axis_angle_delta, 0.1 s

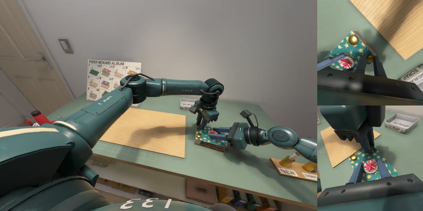R 514 -26 58, 20 80 -56, 97 -24 0, 40. L 537 40 54, 0 0 -100, 69 73 0, 21. Base. Head 29 36. Camera 106 43 450, 71 39 -59, 49 -87 0

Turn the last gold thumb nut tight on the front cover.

right position: 0.0 0.0 0.0; rotation: 0.17 -0.61 0.77 0.3; gripper: 3.0
left position: 0.0 0.1 0.0; rotation: 0.03 -0.02 -1.00 0.5; gripper: 1.7
base: 0.0 0.0 0.0
